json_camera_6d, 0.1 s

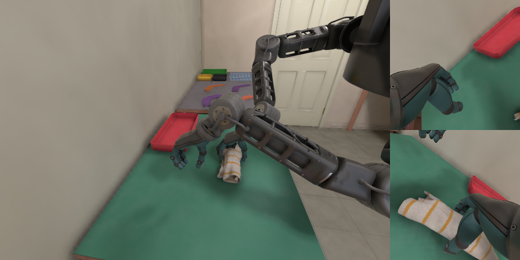R 154 113 735, 4 88 48, -97 -8 23, 75, tips 15 2 124, 24 92 125, 6 92 125, -10 40 66. L -12 102 556, 3 87 48, 93 15 -32, 30, tips 15 -25 124, 21 -69 126, 4 -70 125, -13 -70 122. Camera 487, -4 -87 -48
{"right": {"position": [0.154, 0.113, 0.735], "rotation": [-0.239, 0.474, -0.847, -0.970, -0.082, 0.227], "gripper": 0.075, "thumb": [0.015, 0.002, 0.124], "index": [0.024, 0.092, 0.125], "middle": [0.006, 0.092, 0.125], "ring": [-0.010, 0.040, 0.066]}, "left": {"position": [-0.012, 0.102, 0.556], "rotation": [0.357, -0.461, 0.812, 0.934, 0.151, -0.325], "gripper": 0.030, "thumb": [0.015, -0.025, 0.124], "index": [0.021, -0.069, 0.126], "middle": [0.004, -0.070, 0.125], "ring": [-0.013, -0.070, 0.122]}}

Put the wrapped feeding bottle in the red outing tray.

{"right": {"position": [0.154, 0.117, 0.737], "rotation": [-0.240, 0.472, -0.848, -0.970, -0.087, 0.226], "gripper": 0.075, "thumb": [0.015, 0.002, 0.124], "index": [0.024, 0.091, 0.125], "middle": [0.006, 0.092, 0.125], "ring": [-0.010, 0.041, 0.066]}, "left": {"position": [-0.012, 0.102, 0.556], "rotation": [0.357, -0.461, 0.812, 0.934, 0.152, -0.325], "gripper": 0.030, "thumb": [0.015, -0.025, 0.124], "index": [0.021, -0.069, 0.125], "middle": [0.004, -0.069, 0.125], "ring": [-0.013, -0.070, 0.122]}}
